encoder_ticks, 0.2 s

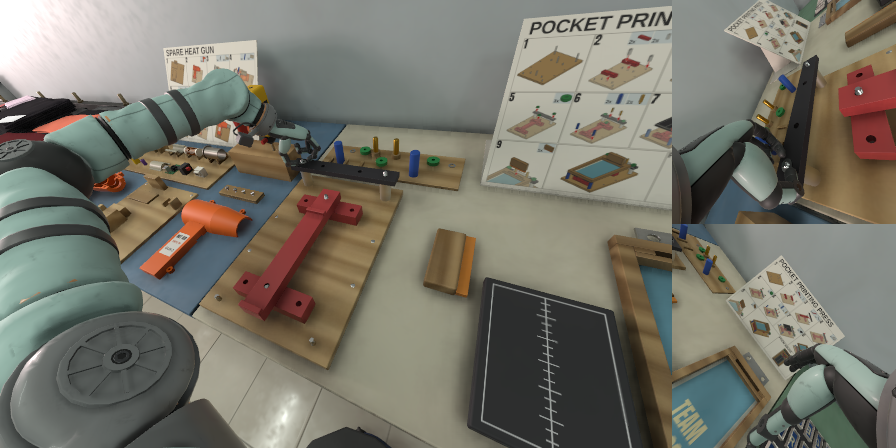R joints 108 91 -62 106 124 -89 51, 540 -272 1085, 0 0 -100, 94 34 0, 81, tips 13 -10 103, 18 89 104, 3 90 105. L joints 67 102 -55 88 141 -63 -19, 546 453 925, 0 0 -100, -82 57 0, 10, tips 15 -23 90, 15 -54 91, 5 -37 55. Torso joints 143. Base. Head 36 35. Camera 201 53 1251, 49 49 -72, 57 -81 -16
3274,3082,1347,3254,3463,1037,2628,81,13,-10,103,18,89,104,3,90,105,2812,3205,1423,3053,3656,1330,1831,10,15,-23,90,15,-54,91,5,-37,55,143,0,0,2048,2460,2442

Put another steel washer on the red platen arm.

3274,3083,1347,3254,3463,1037,2628,81,13,-10,103,18,89,104,3,90,105,2826,3209,1430,3051,3661,1307,1849,11,15,-23,91,15,-54,91,5,-38,55,143,0,0,2048,2460,2442
